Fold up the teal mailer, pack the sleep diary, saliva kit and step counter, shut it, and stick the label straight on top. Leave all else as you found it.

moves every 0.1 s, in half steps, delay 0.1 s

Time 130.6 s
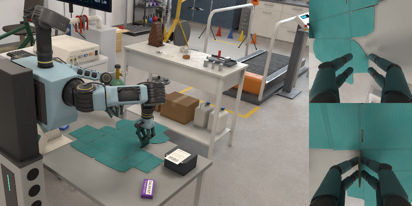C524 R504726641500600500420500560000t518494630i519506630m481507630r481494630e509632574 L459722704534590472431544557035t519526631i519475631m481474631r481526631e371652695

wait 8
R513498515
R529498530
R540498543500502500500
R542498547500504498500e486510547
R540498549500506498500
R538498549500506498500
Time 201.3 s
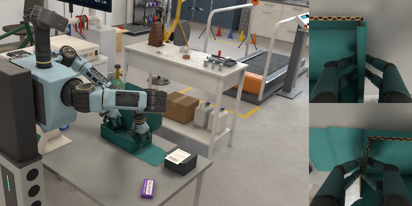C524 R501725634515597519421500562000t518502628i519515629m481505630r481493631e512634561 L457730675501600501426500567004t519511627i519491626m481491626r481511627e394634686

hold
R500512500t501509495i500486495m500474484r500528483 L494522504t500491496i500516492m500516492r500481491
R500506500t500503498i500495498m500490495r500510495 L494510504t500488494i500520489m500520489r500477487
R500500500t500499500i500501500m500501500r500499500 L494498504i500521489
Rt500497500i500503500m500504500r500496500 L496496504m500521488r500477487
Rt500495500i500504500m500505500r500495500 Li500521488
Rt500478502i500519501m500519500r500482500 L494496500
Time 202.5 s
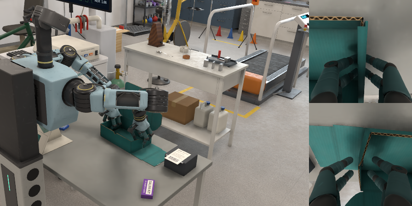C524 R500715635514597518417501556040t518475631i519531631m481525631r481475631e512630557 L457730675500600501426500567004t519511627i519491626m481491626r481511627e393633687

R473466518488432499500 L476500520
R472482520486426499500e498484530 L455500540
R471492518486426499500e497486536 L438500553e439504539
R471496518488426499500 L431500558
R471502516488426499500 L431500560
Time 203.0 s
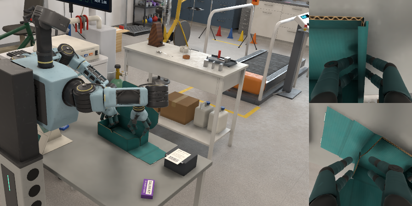C524 R495711638506599514400505506034t518475631i519526631m481525631r481475631e511627563 L448730683500600500426500567004t519511627i519491626m481491626r481510627e384633692

R475506514488424499500 L435500558
R481518510488424499500 L446500547
R488534503488426499500 L459500534
R501560494488426499500e495520535 L476498520e475508510
R513582485488428499500 L485498511e485512507
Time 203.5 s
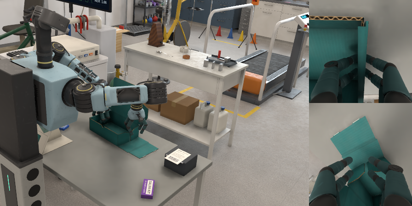C524 R491714640501600507410504457034t518475631i519525631m481525631r481475631e510629570 L437730692500600500426500567004t519511627i519491626m481491626r481510627e373633697

R517580483490440499500 Le492512505
R515564485492454499500
R509538489496472498500
R503520494 L498500498
R500508496500494500500
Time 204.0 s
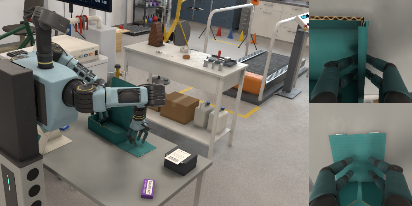C524 R494728638500600500432500427034t518475631i519525631m481525631r481475631e510634573 L436730693500600500426500567004t519511627i519491626m481491626r481510627e371634698

hold
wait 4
R498498498
R498496498 L496498498
hold
hold
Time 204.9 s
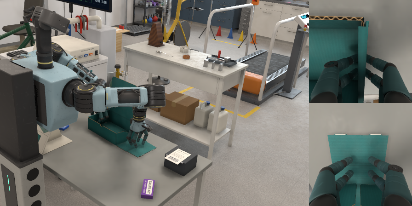C524 R494729637500600500433500426034t518475631i519525631m481525631r481475631e510634573 L436730693500600500426500567004t519511627i519491626m481491626r481510627e371634698

hold
R492514499500502500500
R488528499
R488532497
R494526499 L498496498500500502500
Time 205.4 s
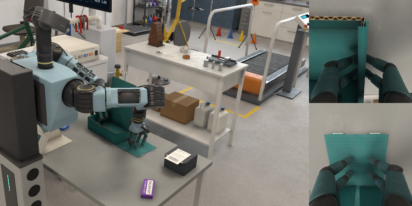C524 R493732637499600500433499426034t518475631i519525631m481525631r481475631e509636575 L436730693500600500426500567004t519511627i519491626m481491626r481510627e371634698

R498516498 L502474496507500507500
L507448491513500515500
R498512498500502500500t500499501i500500501 L517418485522500524500
L526398476527500530500
L532402471527500530500
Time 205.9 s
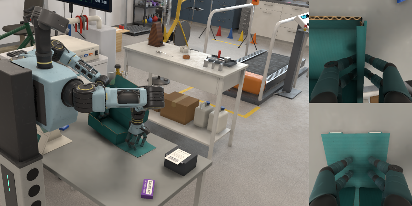C524 R493733637500600500432500426034t518475631i519525631m481525631r481475631e509637575 L438716691486598514427480566004t519511627i519491626m481491626r481510627e378627695

Ri500501501 L532416469524500526500e573454456
L530430471520500522500
L532432469520500522500
Rt501499501m500500501 L543426460524500526500
L556416449529500532500
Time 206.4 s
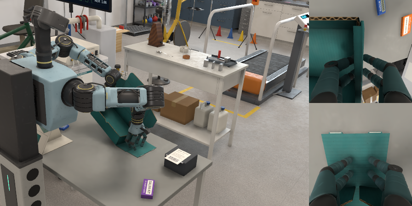C524 R493733637500600500432500426034t518475631i519525631m481525631r481475631e509636575 L444701686470591528432459561004t519511627i519491626m481491627r481510627e393619685

Rt501499500r500499501 L558422445527500530500
Rm500501501 L548442452520500524500
Ri500502501 L515484485507500509500i500522487m500522487r500478488
L481524516496500494500e482500522
L461550533487500487500e456498550
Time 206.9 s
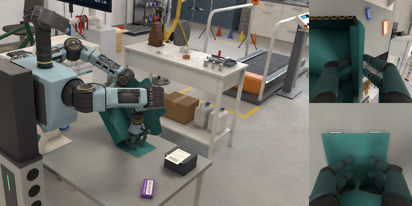C524 R493733637500600500432500426034t519475631i519525631m481525631r481475631e509636575 L450692680458582539439443555004t519511627i519491627m481491627r481510627e404619674

L459558536485500483500
L462558531485500485500
R500510498 L466556529485500485500
R500492496500502500500t499499500m500502501 L470560527485500485500
R502472496500506502500t499499501r500499500 L472562524485500485500
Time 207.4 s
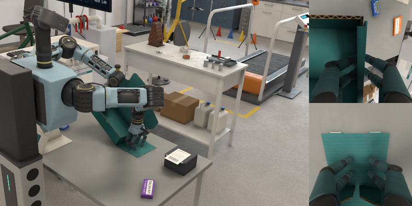C524 R493733637500600500432500427034t519474631i519525631m481525631r481475631e509636575 L443705687468590530433456560004t519511627i519492627m481491627r481511627e393621685

R502450496500508502500i500502501 L474562522485500487500
R503436494500512504500t500501500i500501500m500500499 L472564520487500487500
R513436487499530510500i500499499m500499499 L472574520485500483500r500476486e464532527
R524442480499552518500r500501500 L474586520482500481500
R534454473498568522500e507486443 L479578516485500483500
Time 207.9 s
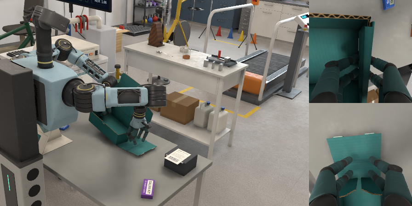C524 R495721635494600501421496439035t518475631i519526631m481526631r481474631e511632567 L438720692479596519429472564003t519512627i519492626m481492626r481511628e385628692

R538464471498574526500 L487562509489500487500
R538474469498576526500 L490540505493500491500
R538482469498576526500 L494524502496500494500i500519489m500519489
R537490467498576526500
R539496467498576526500
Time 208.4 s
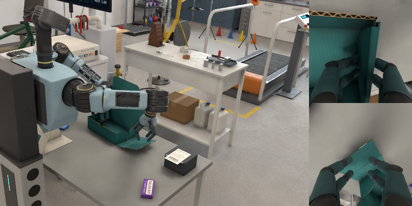C524 R503715629477597508403478491034t518475631i519525631m481526631r481475631e512632554 L436730693486598513427481566003t519512628i519493626m481492626r481512628e381633694

R539506465498576526500e498510450
R541512464498576526500e494508452
R541514464500576524500
R539516467500574524500
R532514471500560520500
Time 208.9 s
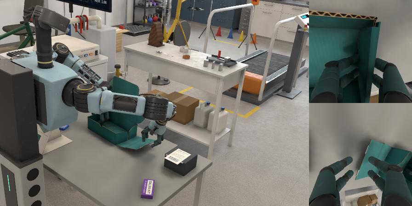C524 R513718622467591525423458548034t518475631i519525631m481526631r481475631e510635542 L436730693486598513427481566003t519512628i519493626m481492626r481512628e381633694

R522510478499546516500
R513506487499528508500
R505504492498514504500 Lt500486493r500474484
R500500498500506502500
hold
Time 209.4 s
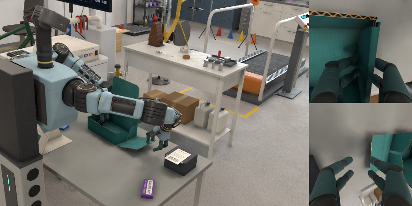C524 R516719619466589530434455560034t518475631i519525631m481526631r481475631e509636538 L436730693486598513427481566003t519512628i519493626m481492626r481511628e381633694

R498498500
hold
hold
R494534499
R490566501
R483570507
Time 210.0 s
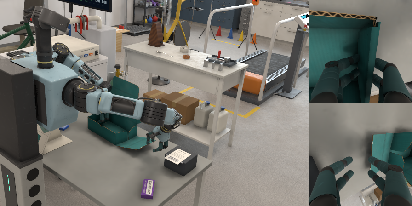C524 R515724619466589531435454561034t518475631i519525631m481526631r481475631e510638540 L436730693486598513427481566003t519512628i519493626m481492626r481512628e381633694

R479544514502500502500
R474500520506500505500e503502514
R472466522513500511500e500492496 Li500518490m500518490
R466446527517500517500
R461442533518500519500
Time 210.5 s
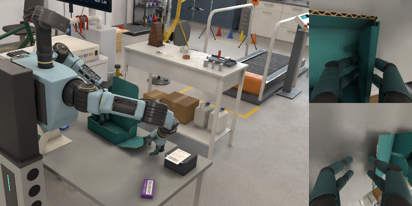C524 R510725624461585536438447558032t518475631i519523630m481523630r481475631e510638541 L436730693486598513427481566003t519512628i519493626m481492626r481512628e381633694

R453444542515500517500m500503501
R448444548i500503501
R437444559i500503501m500503501
R423446569502500502500i500503501m500503501
R418454573i500503501e510482551
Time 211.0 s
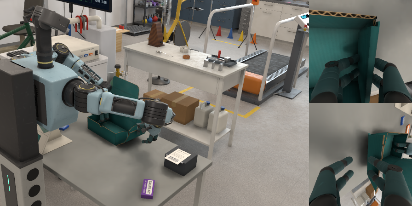C524 R498713635455579542442439554034t518475631i519525631m481525631r481475631e510637543 L436730693486598513427481566003t519512628i519493626m481492626r481512628e381633694

R420462571e509482557
R423476569e508486568
R425488566e506490570
R435508558500500498500i500501500m500501500
R447524544498500498500
